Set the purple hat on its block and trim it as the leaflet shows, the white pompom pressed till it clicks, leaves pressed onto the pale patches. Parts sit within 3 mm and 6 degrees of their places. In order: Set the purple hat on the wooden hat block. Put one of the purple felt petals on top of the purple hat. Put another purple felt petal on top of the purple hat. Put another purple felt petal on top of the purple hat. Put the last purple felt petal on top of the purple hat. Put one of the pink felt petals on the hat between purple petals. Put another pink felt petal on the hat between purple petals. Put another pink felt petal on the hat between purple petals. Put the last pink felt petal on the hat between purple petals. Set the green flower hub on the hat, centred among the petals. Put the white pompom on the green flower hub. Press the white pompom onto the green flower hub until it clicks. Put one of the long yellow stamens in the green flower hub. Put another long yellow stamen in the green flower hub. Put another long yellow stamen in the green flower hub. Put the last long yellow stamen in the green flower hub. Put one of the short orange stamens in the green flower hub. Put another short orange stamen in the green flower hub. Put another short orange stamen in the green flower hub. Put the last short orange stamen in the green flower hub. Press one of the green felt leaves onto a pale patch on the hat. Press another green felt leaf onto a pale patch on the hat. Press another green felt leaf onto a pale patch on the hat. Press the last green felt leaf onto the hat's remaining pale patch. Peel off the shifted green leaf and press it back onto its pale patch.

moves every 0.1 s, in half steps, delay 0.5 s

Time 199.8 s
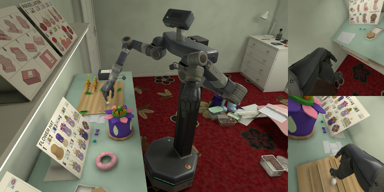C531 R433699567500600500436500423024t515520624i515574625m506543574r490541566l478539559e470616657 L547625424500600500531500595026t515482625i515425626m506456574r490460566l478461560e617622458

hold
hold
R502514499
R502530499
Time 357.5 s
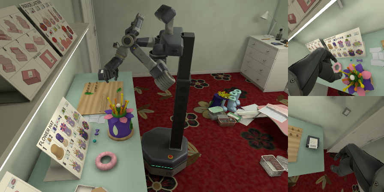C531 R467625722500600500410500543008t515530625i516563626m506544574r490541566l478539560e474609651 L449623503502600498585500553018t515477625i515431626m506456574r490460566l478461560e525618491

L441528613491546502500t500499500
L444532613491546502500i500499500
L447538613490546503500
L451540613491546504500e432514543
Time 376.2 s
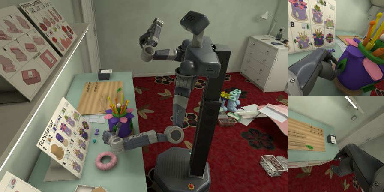C531 R503621649500600508412496547008t515530625i516563626m506544574r490541566l478539560e509611576 L454706477524553582596499472007t515468624i516438625m506457574r490460566l479461559e542676442

R494450505528504497500e496528518
R490448500529504496500e497528520
R488446497532504496500e498530524
R486446491534504495500e498532521
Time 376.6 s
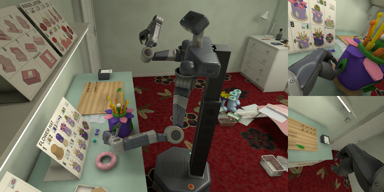C531 R502612652501597523414489549008t515530625i516563626m506544574r490541566l478539560e507615579 L454706477524553582596499472007t515468624i516438625m506457574r490460566l479461559e542676442

R480448483534502495500e499532523
R475452476535500494500e500538527
R470456470536500491500e501538529
R466462463536500491500e503534535
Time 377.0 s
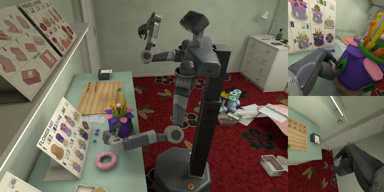C531 R500601653504591542415482549008t515530625i516563626m506544574r490541566l478539560e507620582 L454706477524553582596499472007t515468624i516438625m506457574r490460566l479461559e542676442

R462468458535498494500e505534534
R458476456533498498500e507532540
R457482452530496503500e508528544 L504498502
R456490450526494508500e509522550
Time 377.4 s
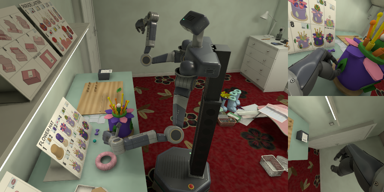C531 R494588649509574567414472543008t515530625i516563626m506544574r490541566l478539560e507629589 L454706477524553582596499472007t515468624i516438625m506457574r490460566l479461559e542677442

R457498452521490515500e512518553
R458508454516486518500e514510559
R458518454510484520500e517504567
R462530458504484522500e520498567
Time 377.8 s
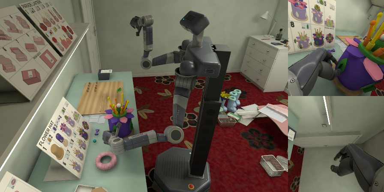C531 R485580640511553584413465534008t515530625i516563626m506544574r490541566l478539560e508635598 L454706477524553582596499472007t515468624i516438625m506457574r490460566l479461559e542677442

R470540465498484524500e524492569
R479544475496484528500e530488575
R493538488495486534500e536486576
R506528501491488539500e540480575
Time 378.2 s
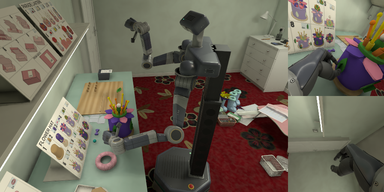C531 R474581628499539592415451520008t515530625i516563626m506544574r490541566l478539560e511638612 L454706477524553582596499472007t515468624i516438625m506457574r490460566l479461559e542677442

R517516513488488544500e546474576
R522508531480486540500e555472579
R517506550469482522500e559480571
R508508551464480499500e548488549
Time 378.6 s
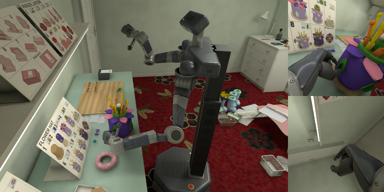C531 R466590621481537591425435511008t515530625i516563626m506544574r490541566l478539560e518636628 L454706477524553582596499472007t515468624i516438625m506457574r490460566l479461559e542677442

R501514542464480482500e533492528
R497514527467478475500e521498519
R499512516469474475500e517500513
R502508506473472477500e514506512
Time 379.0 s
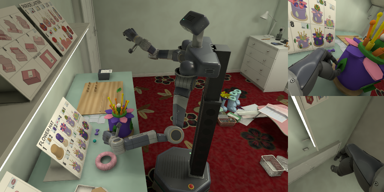C531 R468593624464538585444418512008t515530625i516563626m506544574r490541566l478539560e526631641 L454706477524553582596499472007t515468624i516438625m506457574r490460566l479461559e542677442

R507506500476470481500e517502513
R511504492477470485500e515500511
R514502485478470487500e517496513
R517504480481472487500e522492516
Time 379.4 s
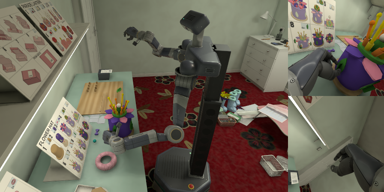C531 R468598632457565563432431524008t515530625i516563626m506544574r490541566l478539560e535629650 L454706477524553582596499472007t515468624i516438625m506457574r490460566l479461559e542677442

R521506475482476489500e525484517
R523512473482480486500e526484518
R525520474484484485500e527482517
R527526475487488482500e531480519
